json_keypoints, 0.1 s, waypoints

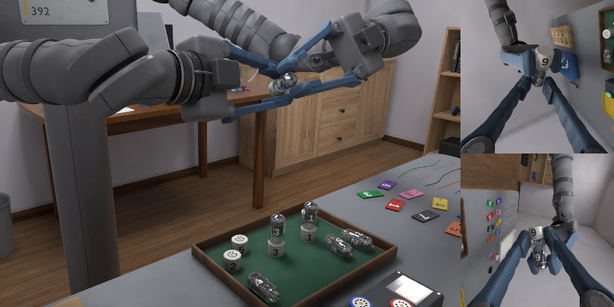R 589 243 245, -24 96 -16, -35 6 93, 24. L 627 247 265, 26 -94 -23, 42 33 -84, 20. Camera 1081 -72 346, -85 41 -34, 43 90 1
{"right": {"points": [617.9, 128.5, 264.2, 596.4, 242.0, 225.1, 581.0, 244.8, 265.8]}, "left": {"points": [596.0, 359.6, 292.7, 635.4, 253.6, 247.8, 618.4, 240.5, 281.7]}}

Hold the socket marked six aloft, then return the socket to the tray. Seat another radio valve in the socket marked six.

{"right": {"points": [619.6, 125.4, 267.7, 595.5, 239.8, 238.8, 588.3, 241.2, 257.4]}, "left": {"points": [586.6, 362.8, 286.8, 621.5, 254.0, 248.8, 613.1, 247.2, 265.8]}}
